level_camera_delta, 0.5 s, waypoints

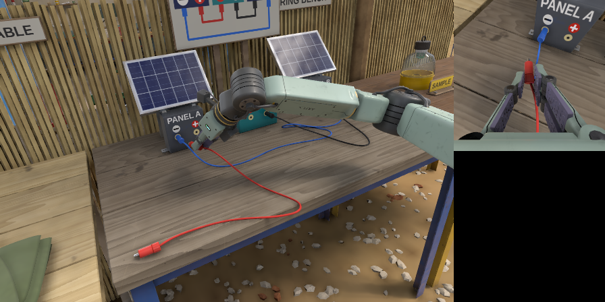R -102 324 707, -53 67 52, 66 -5 75, 17. Base. Camera 412, -4 45 89, 100 10 0

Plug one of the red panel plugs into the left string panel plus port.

R507509574496536502484 B500500500
